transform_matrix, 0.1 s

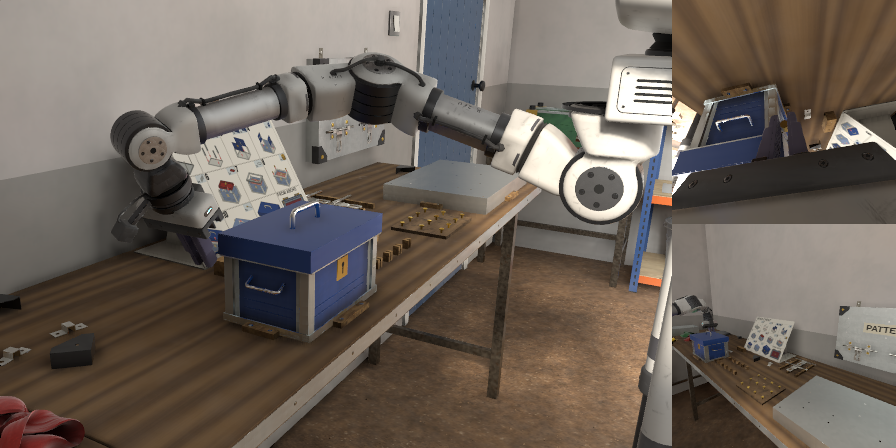R 769 236 115, -1 -50 -86, 100 -1 0, 11. Base. Camera 166 966 445, 44 -85 -28, -89 -46 2
matrix: 0.009 1.000 -0.009 0.769 0.865 -0.013 -0.502 0.236 -0.502 -0.004 -0.865 0.115; gripper: 0.011
base: 0.000 0.000 0.000

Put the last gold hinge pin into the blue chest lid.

matrix: 0.009 1.000 -0.010 0.769 0.865 -0.013 -0.501 0.231 -0.501 -0.004 -0.865 0.115; gripper: 0.000
